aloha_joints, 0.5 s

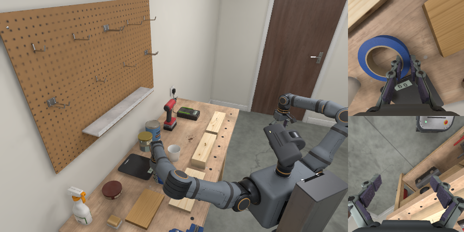R joints 5 147 109 146 -79 11, 401 -337 1060, 0 0 -100, 0 100 0, 106. L joints -10 119 100 117 -76 24, 442 457 918, 0 0 -100, -26 96 0, 17. Torso joints 556. Camera -399 707 1874, 79 -32 -52, -38 -92 0
[-0.170, 2.072, 1.740, 2.040, -1.321, 0.421, 0.16, 0.079, 2.558, 1.903, 2.548, -1.370, 0.184, 1.00, 0.556]

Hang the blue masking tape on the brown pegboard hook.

[-0.005, 2.211, 1.619, 2.134, -1.414, 0.414, 0.00, 0.080, 2.557, 1.904, 2.547, -1.370, 0.185, 1.00, 0.556]
